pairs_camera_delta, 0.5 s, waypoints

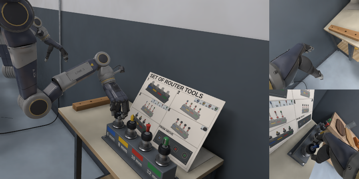R -70 108 865, -11 94 33, 74 29 -61, 27, tips 9 25 123, 25 70 125, 5 64 124, -10 43 56, -22 42 51. L -487 -182 1266, -11 94 34, -89 6 -46, 96, tips 15 12 123, 21 -106 124, 4 -106 125, -13 -107 122, -28 -104 102. Base. Camera 529, 11 -93 -34

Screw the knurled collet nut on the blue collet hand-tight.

R: position x=+2 y=-1 z=+4 rotation rx=+0.2 ry=+0.1 rz=+0.0 grip=+13 thumb thumb_x=+1 thumb_y=-8 thumb_z=+0 index index_x=+0 index_y=+8 index_z=+0 middle middle_x=+0 middle_y=+9 middle_z=+1 ring ring_x=+0 ring_y=+0 ring_z=+1 little little_x=+0 little_y=+0 little_z=+1 | L: position x=+1 y=+0 z=+1 rotation rx=-0.1 ry=+0.0 rz=+0.0 | base forward=+0 left=+0 turn_left=+0.0
